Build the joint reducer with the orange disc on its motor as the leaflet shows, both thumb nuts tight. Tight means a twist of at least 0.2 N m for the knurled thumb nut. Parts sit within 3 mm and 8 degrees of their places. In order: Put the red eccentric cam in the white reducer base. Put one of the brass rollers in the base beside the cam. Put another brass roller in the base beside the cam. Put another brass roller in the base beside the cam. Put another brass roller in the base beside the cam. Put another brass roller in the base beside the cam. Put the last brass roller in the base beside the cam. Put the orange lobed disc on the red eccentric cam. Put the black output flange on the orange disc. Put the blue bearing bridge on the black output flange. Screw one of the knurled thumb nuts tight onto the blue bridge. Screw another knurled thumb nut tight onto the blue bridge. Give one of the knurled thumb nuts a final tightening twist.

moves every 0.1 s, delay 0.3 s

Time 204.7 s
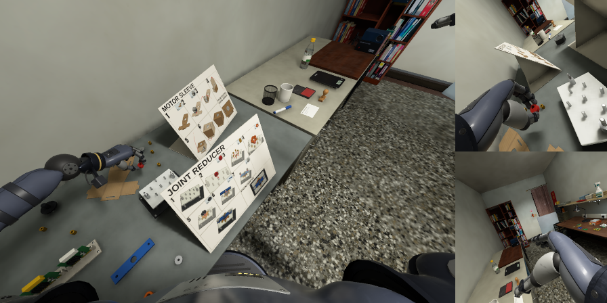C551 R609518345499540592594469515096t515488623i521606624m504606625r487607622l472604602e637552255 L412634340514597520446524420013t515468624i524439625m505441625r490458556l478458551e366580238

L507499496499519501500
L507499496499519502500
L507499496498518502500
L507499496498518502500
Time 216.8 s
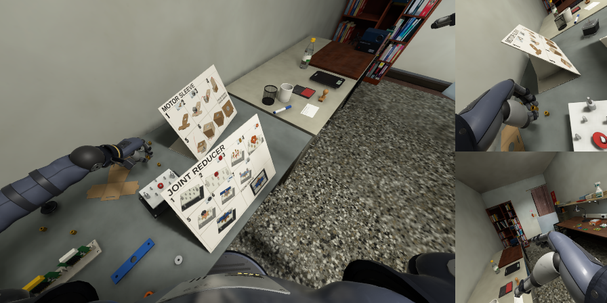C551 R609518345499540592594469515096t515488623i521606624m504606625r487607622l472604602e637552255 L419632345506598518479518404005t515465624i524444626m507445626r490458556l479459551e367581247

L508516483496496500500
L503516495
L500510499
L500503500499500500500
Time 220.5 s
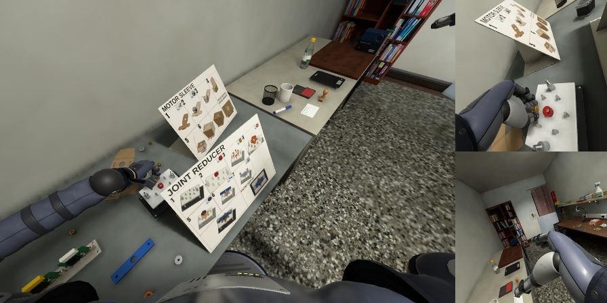C551 R609518345499540592594469515096t515488623i521606624m504606625r487607622l472604602e637552255 L426644329501600505492505400011t515467624i524441626m507442626r490457556l479459551e369586243

L481496537514497499500r500500503l500500502
L480500541516497499500r500500502l500499503
L479501543516496499500r500500502
L479501544511496500500i499500500r500500502
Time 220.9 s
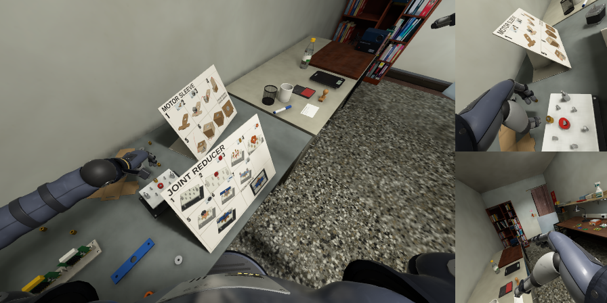C551 R609518345499540592594469515096t515488623i521606624m504606625r487607622l472604602e637552255 L422636337501599514494514401035t515478625i524429626m507428626r490459561l478461555e368584244

L479502545505496500500r500500502l500500501e512511524
L479504547500496500500r500500502e513506533
L479507547495496500500r500500502
L480512546489496500500l501500501
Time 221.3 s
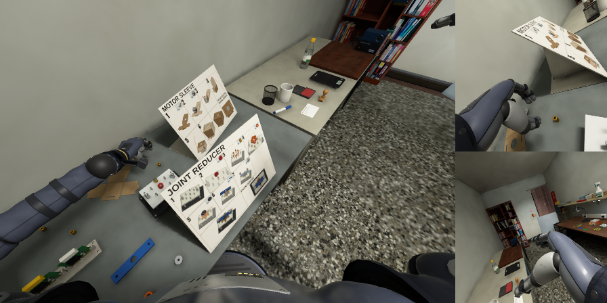C551 R609518345499540592594469515096t515488623i521606624m504606625r487607622l472604602e637552255 L413636357500594533499533406036t515478625i524428626m507427626r490459563l478460558e372591248

L482516543485496500500
L485518537486497500500l501501501
L488519530490498500500
L491516520494498500500
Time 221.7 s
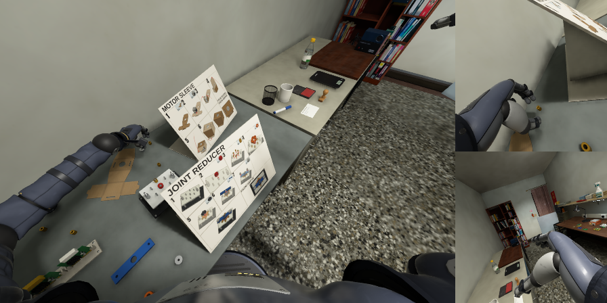C551 R609518345499540592594469515096t515488623i521606624m504606625r487607622l472604602e637552254 L402641379499597523506523403036t515478625i523428626m507427626r490459566l478460559e381592271

L495511512
L497506506
L499502502500500500500
hold
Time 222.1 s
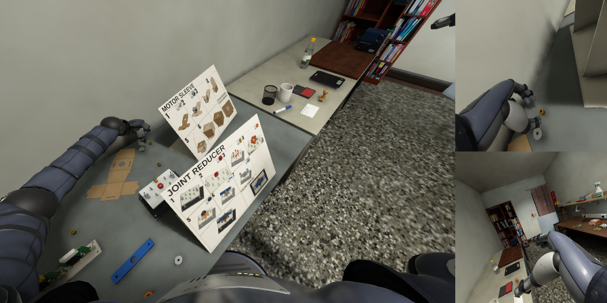C551 R609518345499540591594469515096t515488623i521606624m504606625r487607622l472604602e637552254 L397648390499600509509509401036t515478625i523428626m507427626r490459566l479461560e390591283

L500500500
L500501500
hold
hold
hold
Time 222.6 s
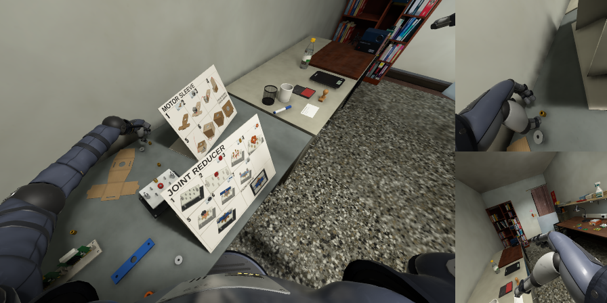C551 R609518345499540592594469515096t515488623i521606624m504606625r487607622l472604602e637552254 L396649391499600509509509401036t515478625i523428626m507427626r490459566l479461560e391591284

L500507500t500494500i500506500m500506500
L500515500
L501520500499500500500i500506500m500506500
L500519500t500495500i500506500m500507500
L500515500t500495500i500506500m500506500
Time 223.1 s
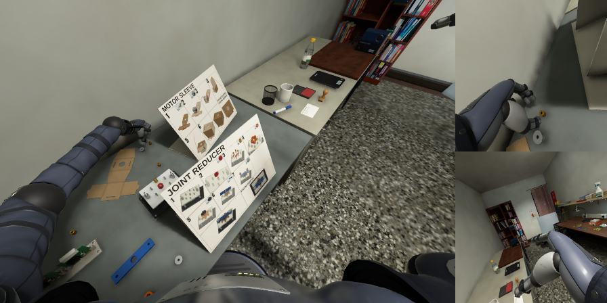C551 R609518345499540592594469515096t515488623i521606624m504606625r487607622l472604602e637552254 L396650391499600509509509401034t515478625i523429626m507428626r490459566l479461560e392592284

L500510499i500506500m500507500
L500504500t500495500i500506500m500507499
L500501500t500495500i500506500m500507500
L500500500t500495500i500506500m500506500
